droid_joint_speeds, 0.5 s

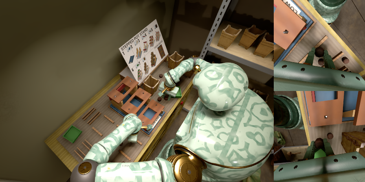R joints 64 40 -66 138 126 -140 -134, 328 -147 914, 0 0 -100, 99 12 0, 28. L joints 113 45 -125 135 101 -77 142, 342 184 885, 0 -1 -100, -51 86 0, 28. Torso joints 296. Base. Camera 148 371 1739, 37 -44 -82, -79 -61 -3

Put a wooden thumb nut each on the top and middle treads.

[0.49, -0.38, -0.02, -0.68, 0.33, -0.08, -0.48, 1.00, 0.20, 0.13, 0.12, -0.57, 0.58, -0.21, -0.84, 1.00, -0.002, 0.000, 0.000, 0.000]
